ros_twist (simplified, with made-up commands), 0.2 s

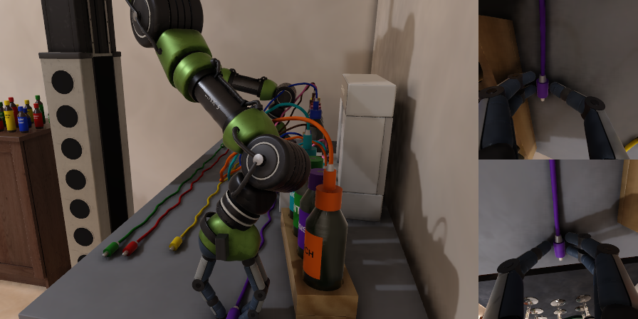R 412 -600 18, 5 -11 -99, 99 -9 6, 22, tips 0 -20 145, 12 19 147, -12 19 146. L 467 227 8, 28 8 -96, -96 9 -27, 21, tips 0 -4 138, 12 -43 147, -12 -42 147. Base. Camera 483 -1061 396, -13 95 -29, 99 13 0

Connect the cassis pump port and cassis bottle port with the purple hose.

right_twist: {linear: {x: 0.000, y: 0.000, z: 0.000}, angular: {x: 0.00, y: 0.00, z: 0.00}}
right_gripper: {position: 0.023}
right_thumb: {thumb_x: 0.000, thumb_y: 0.000, thumb_z: 0.000}
right_index: {index_x: 0.000, index_y: 0.000, index_z: 0.000}
right_middle: {middle_x: 0.000, middle_y: 0.000, middle_z: 0.000}
left_twist: {linear: {x: 0.000, y: 0.000, z: 0.000}, angular: {x: 0.00, y: 0.00, z: 0.00}}
left_gripper: {position: 0.006}
left_thumb: {thumb_x: 0.000, thumb_y: -0.060, thumb_z: -0.044}
left_index: {index_x: 0.000, index_y: 0.042, index_z: 0.000}
left_middle: {middle_x: 0.000, middle_y: 0.041, middle_z: 0.000}
cmd_vel: {linear: {x: 0.000, y: 0.000}, angular: {z: 0.00}}
